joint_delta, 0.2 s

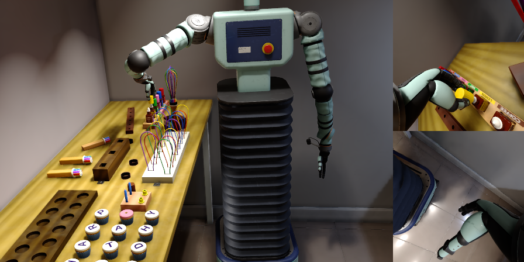R joints -10 13 -1 42 35 -49 16, 55 -335 555, -67 24 -70, 64 -27 -71, 81, tips 13 -10 103, 18 89 104, 3 90 105. L joints -54 55 30 116 105 -54 -28, 175 494 954, -2 -1 -100, -94 35 1, 18, tips 13 -23 105, 20 -54 106, 5 -54 105. Torso joints 374. Base. Camera -1878 158 1588, 93 5 -37, 3 -100 -6

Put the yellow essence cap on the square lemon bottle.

Ri500500500m500500500 L516500478481501499492485t501487497i498507498m499507498 B500500500
